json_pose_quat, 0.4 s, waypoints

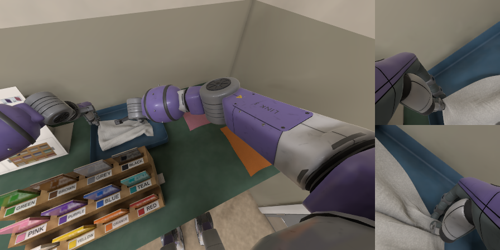R 578 105 17, 0 0 -100, 99 16 0, 1, tips 16 43 121, 21 58 124, 4 60 124, -13 59 122. L 567 284 94, 0 1 -100, -99 -14 0, 0, tips 13 -38 125, 21 -49 125, 4 -48 125, -12 -47 121. Base. Head -15 55. Camera 140 -19 542, 56 -15 -82, -26 -97 0
{"right": {"position": [0.578, 0.105, 0.017], "rotation": [0.000, 0.650, 0.760, 0.001], "gripper": 0.001, "thumb": [0.016, 0.043, 0.121], "index": [0.021, 0.058, 0.124], "middle": [0.004, 0.060, 0.124], "ring": [-0.013, 0.059, 0.122]}, "left": {"position": [0.567, 0.284, 0.094], "rotation": [0.003, -0.756, 0.654, 0.001], "gripper": 0.000, "thumb": [0.013, -0.038, 0.125], "index": [0.021, -0.049, 0.125], "middle": [0.004, -0.048, 0.125], "ring": [-0.012, -0.047, 0.121]}, "base": [0.000, 0.000, 0.000], "head": [-0.262, 0.958]}

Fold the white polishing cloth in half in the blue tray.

{"right": {"position": [0.577, 0.102, 0.018], "rotation": [-0.001, 0.650, 0.760, -0.002], "gripper": 0.000, "thumb": [0.016, 0.047, 0.120], "index": [0.021, 0.054, 0.123], "middle": [0.004, 0.057, 0.124], "ring": [-0.013, 0.056, 0.122]}, "left": {"position": [0.567, 0.283, 0.094], "thumb": [0.016, -0.056, 0.118], "index": [0.020, -0.039, 0.121], "middle": [0.004, -0.043, 0.123], "ring": [-0.012, -0.048, 0.121]}, "head": [-0.260, 0.958]}
